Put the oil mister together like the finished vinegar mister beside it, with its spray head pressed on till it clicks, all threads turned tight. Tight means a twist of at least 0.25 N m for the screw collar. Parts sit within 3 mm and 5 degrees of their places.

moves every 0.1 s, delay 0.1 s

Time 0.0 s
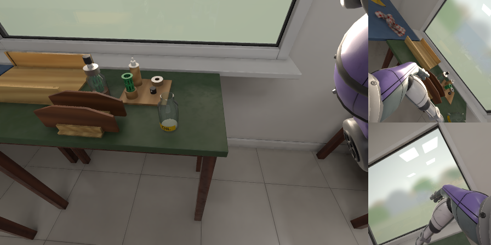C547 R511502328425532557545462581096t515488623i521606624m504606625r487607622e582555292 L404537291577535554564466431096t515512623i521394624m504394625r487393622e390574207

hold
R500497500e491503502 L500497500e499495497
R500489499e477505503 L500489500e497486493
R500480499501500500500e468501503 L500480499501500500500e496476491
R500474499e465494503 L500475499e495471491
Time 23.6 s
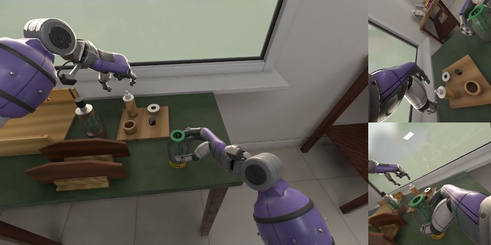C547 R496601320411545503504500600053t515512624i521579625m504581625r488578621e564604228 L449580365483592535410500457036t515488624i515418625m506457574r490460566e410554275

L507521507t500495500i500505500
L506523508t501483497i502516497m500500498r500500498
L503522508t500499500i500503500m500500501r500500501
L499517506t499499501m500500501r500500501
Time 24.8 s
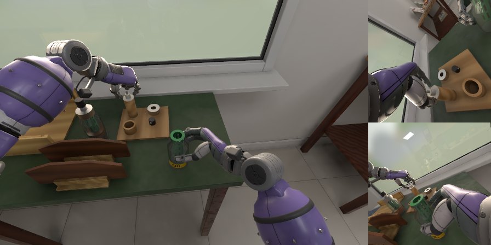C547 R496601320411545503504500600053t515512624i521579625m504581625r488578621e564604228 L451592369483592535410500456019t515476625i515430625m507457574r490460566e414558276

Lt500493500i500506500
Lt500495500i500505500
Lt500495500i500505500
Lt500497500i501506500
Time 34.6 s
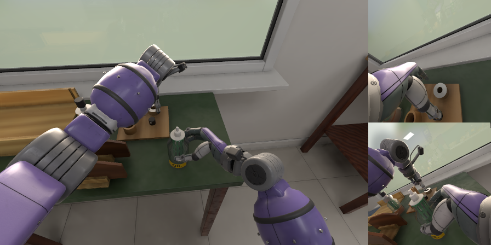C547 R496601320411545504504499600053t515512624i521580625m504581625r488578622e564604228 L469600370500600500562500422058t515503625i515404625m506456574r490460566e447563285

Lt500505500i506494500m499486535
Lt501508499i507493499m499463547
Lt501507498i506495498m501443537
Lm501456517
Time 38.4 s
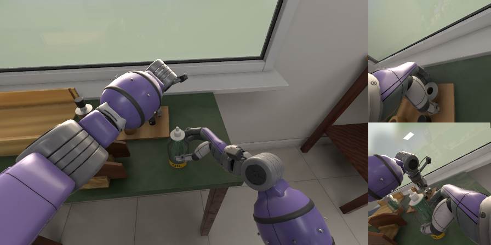C547 R496601320411545504504499600053t515512624i521580625m504581625r488578622e564604228 L470612374500600500562500422059t515490624i524417625m506416625r490460566e452559286

Lt500496500i500505500m500505500
Lt500496500i500505500m500505500
Lt500496500i500505500m500505500
Lt500496500i500505500m500505500
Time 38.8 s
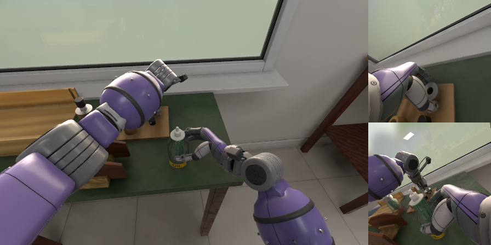C547 R496601320411545504504499600053t515512624i521580625m504581625r488578622e564604228 L470612374500600500562500422048t515485624i524423625m506422625r490460566e452559286

Lt500496500i500505500m500505500
Lt500501500i500499500m500505500
Li500499500m500505500
Lt500491499i500504499m500503499r500500499
Lt501481497i499510499m500506498r500500497
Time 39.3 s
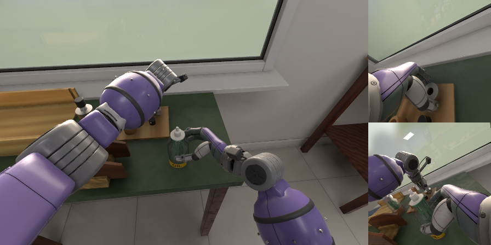C547 R496601320411545504504499600053t515512624i521580625m504581625r488578622e564604228 L470612374500600500562500422044t515485625i524425626m506427626r490460566e452559286

L500499501t502473494i499513497m500509496
L500493501t502476495i499511498r500500497
L500484500500499500500t501479496m499510497r500500497e492492503
L501471497500496500500e490487505
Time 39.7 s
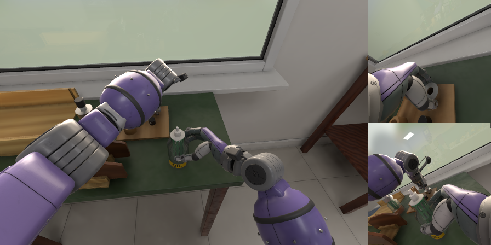C547 R496601320411545504504499600053t515512624i521580625m504581625r488578622e564604228 L470611374500600500562500422040t515482624i524427625m507428625r490460563e452559287

L502459494500493500500t502478495i498512498r500500497
L506452488500491499500t502477495m500510497r500499497
L509451482500491500500t502476494i498513497m500511497
L513453474499490500500i499513497r500499497
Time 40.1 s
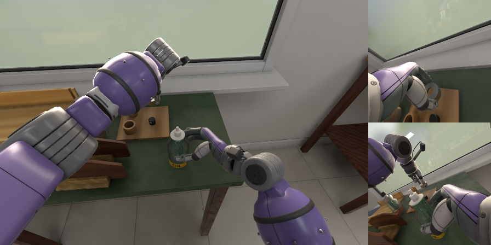C547 R496600320411545504504499600053t515512624i521580625m504581625r488578622e564604228 L471595372500600501569500428040t515482624i524427626m506428625r490459559e449554288

Ri500477496r499494499 L515460469499490500500
L516469468499492500500e500495501
L516478471499494500500r500499499e491480505
L516481471499494500500e482458508
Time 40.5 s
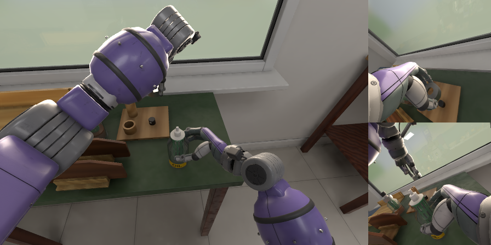C547 R496601320411545504504499600053t515512624i521580625m504581625r487578622e564604228 L477579360500600501578501437039t515482624i524427625m506428625r490458557e448551289

L517483464499492500500e481442508
L520484456499490500500e490438505
L522488450498489500500e499444502
L523493450498490499500e508454500
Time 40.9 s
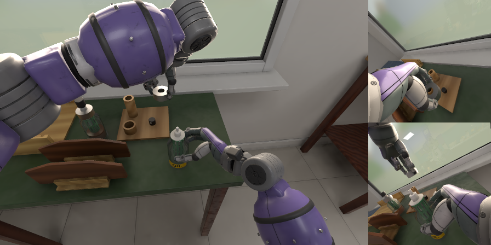C547 R496601320411545504504500600053t515512624i521580626m504581625r487578622e565604228 L484572345500600502584501446039t515482624i524427625m506428625r490457556e441531292

L522500453498491499500e512468499
L520505458498491500500e517475499
L514508470498493500500e514484499
L508508483499496500500e508490499
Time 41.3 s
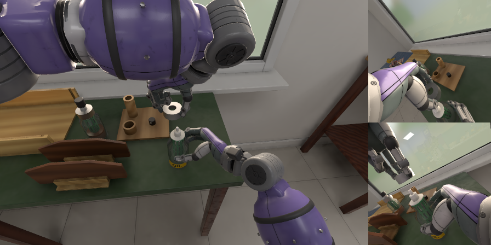C547 R496600320411545504504499600053t515512624i521580626m504581625r487578622e565604228 L493570325500600501591501458039t515482624i524427625m506428625r490457556e446516292

L504506493e504493499
L502505497499499500500e504496500
L501502499e503495499
L501501500e503494499
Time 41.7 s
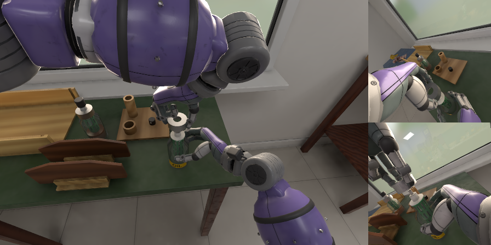C547 R496601320411545504504500600053t515512624i521580626m504581625r487578622e564604228 L495573321499600501592501461039t515482624i524427625m506428625r490457556e448513292

Le502491498
hold
hold
L500500500
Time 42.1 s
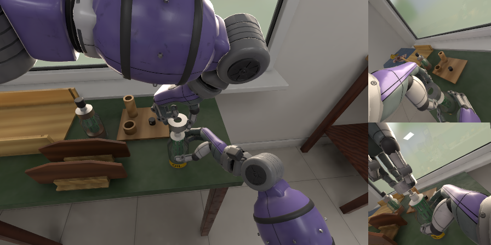C547 R496601320411545504504500600053t515512624i521580626m504581625r487578622e564604228 L495574321500600500592500461039t515482624i524427625m506428625r490457556e449510291

hold
hold
L499505500e501496499
L499511500e502496499
L499515500500500499500e502496499
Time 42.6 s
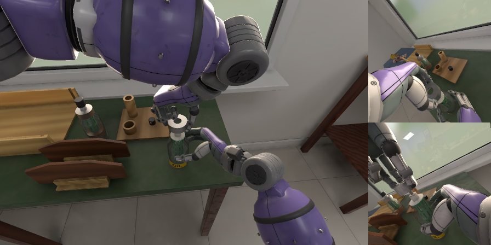C547 R496600320411545504504500600053t515512624i521580626m504581625r487578622e564604228 L495575320500600500592501462039t515482624i524427625m506428625r490457556e449509291

L500517500e502500500
L499515500e501504501
L500512500
L500509500
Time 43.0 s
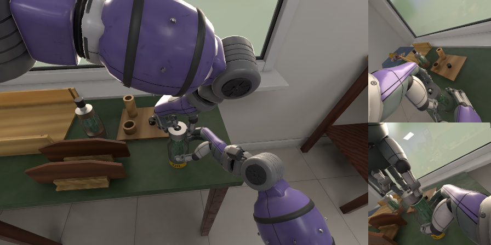C547 R496601320411545504504500600053t515512624i521580626m504581625r487578622e564604228 L495581320500600500592500462039t515482624i524427625m506428625r490457556e450510291

L500507500
L500507500
L500507500
hold
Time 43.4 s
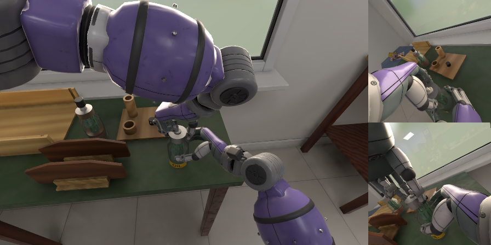C547 R496601320411545504504500600053t515512624i521580626m504581625r487578622e564604228 L495585320500600500592500462039t515481624i524427625m506428625r490457556e451512291

hold
hold
L500502500500496500500
L500503500500493500500e502511502
L500504500499492500500
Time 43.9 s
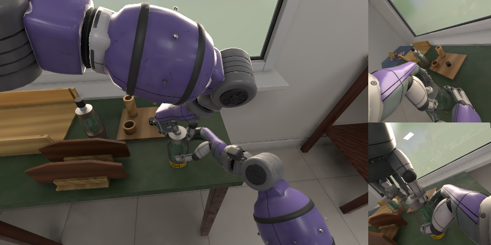C547 R496601320411545504504500600053t515512624i521580626m504581625r487578622e564604228 L495585320500600501593500463039t515482624i524427625m506428625r490457556e451513292

L500505500499492500500e502513502
Lt504476495i498513497r500499500e502511502
L500504500500498500500
hold
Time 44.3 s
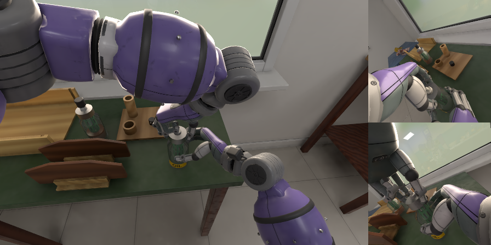C547 R496600320411545504504499600053t515512624i521580626m504581625r487578622e564604228 L495585320500600500596500473039t513482624i524428625m506428625r490457556e452516292

hold
L500504500499520500500t506476495
L500504501499541500500e479490497
L500504501500551499500e470485495
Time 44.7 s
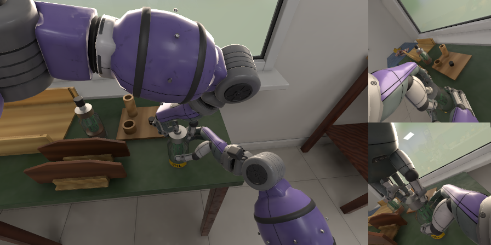C547 R496600320411545503504499600053t515512624i521580626m504581625r487578622e564604228 L495584320500600500593500464039t515482624i524427625m506428625r490456556e450515292

L501504501500552499500e465487493
L501504501500551500500e461490491
L501504501500552500500e460494489
L502503500499552500500t501475494m501509497e458498487
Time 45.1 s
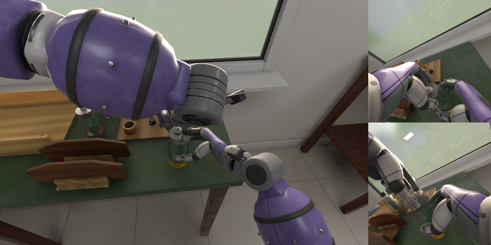C547 R496600320411545504504499600053t515513624i521580626m504581625r487578622e565604228 L495585321500600500544500410039t517482624i523428625m505429625r490456556e436510289

L501504500499551500500e459499485
Rt501541488m501487497r501494499 L501504500500551500500e464498484
L501503499500552499500e469498484
L501503499500546499500
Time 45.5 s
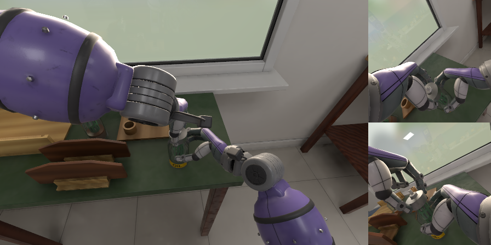C547 R496601321411545504504499600053t515513624i521580626m504581625r487578622e565604228 L495586321499600500473500404039t516482624i524428625m506428625r490456556e420508283

L501503499499538499500e493487492
L501503499499534500500
L501503500500531500500
L501503500500528499500e491518501
